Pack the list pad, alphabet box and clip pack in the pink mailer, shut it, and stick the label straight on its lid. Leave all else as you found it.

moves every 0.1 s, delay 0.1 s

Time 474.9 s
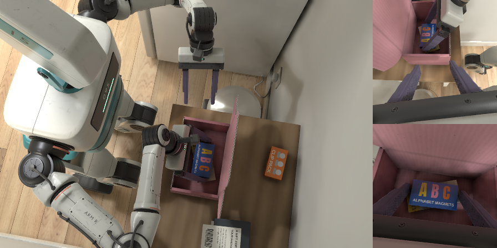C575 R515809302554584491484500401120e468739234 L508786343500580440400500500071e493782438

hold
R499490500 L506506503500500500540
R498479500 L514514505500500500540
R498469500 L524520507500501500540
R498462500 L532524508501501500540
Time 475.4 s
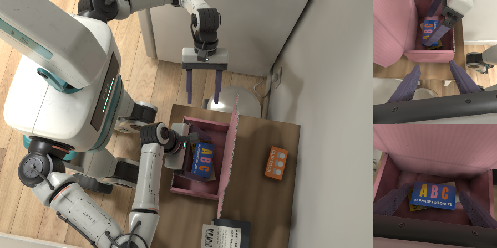C575 R514803302554584491484500401120e468737234 L513790344499580440400499501071e491783439

R497457501 L539524508501501499540
R497455501500499500500e492474499 L544521505500501499536
R498453501499496499500e489473497 L547516501500501499500
R498450501499495499500 L548511497500502499500
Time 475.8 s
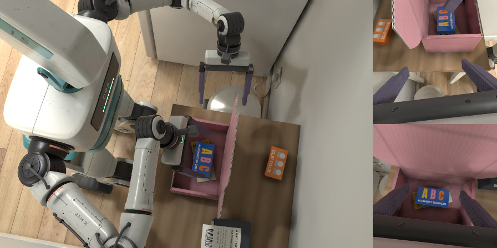C575 R513783302554584492486500401120e465727233 L530800347498580440400500503127e490785438

R498449501499494500500 L548506492500502499500
R498448500498492500500 L547502486499501499500
R499448498498491499500 L544498478499501499500
R499449497498490498500 L540496470499502499500
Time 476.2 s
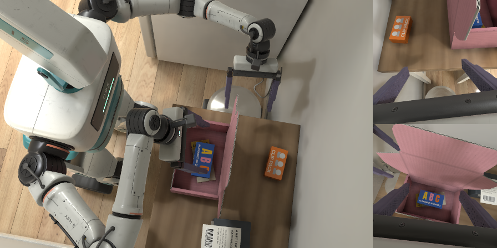C575 R512761302555583496497497400120e460718232 L551802343496579439400500506127e498781427

R500450495498488498500 L533496463499501499500
R501449494498487499500 L525496457498501499500
R502449492498487499500 L518497452
R504451489497487498500e488488498 L513499450499500499500
